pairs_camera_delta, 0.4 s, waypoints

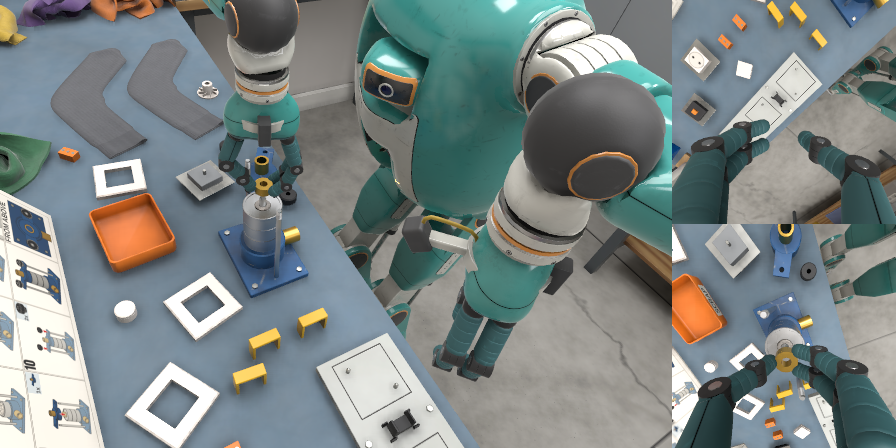R -103 -58 650, -12 65 75, 98 -5 20, 15, tips 0 -16 145, 12 16 146, -12 15 146. L 117 103 446, -12 65 75, 32 -69 65, 30, tips 0 24 145, 12 -24 147, -12 -24 147. Base. Camera 629, 12 -65 -75

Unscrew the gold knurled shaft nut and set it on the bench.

R: position x=+10 y=-26 z=-21 rotation rx=-0.7 ry=+5.6 rz=+6.5 grip=-15 thumb thumb_x=+0 thumb_y=+19 thumb_z=-9 index index_x=+0 index_y=-15 index_z=-6 middle middle_x=+0 middle_y=-15 middle_z=-6 | L: position x=+0 y=+0 z=+0 grip=+1 thumb thumb_x=+0 thumb_y=+1 thumb_z=+0 index index_x=+0 index_y=+0 index_z=+0 middle middle_x=+0 middle_y=+0 middle_z=+0 | base forward=+0 left=+0 turn_left=+0.0
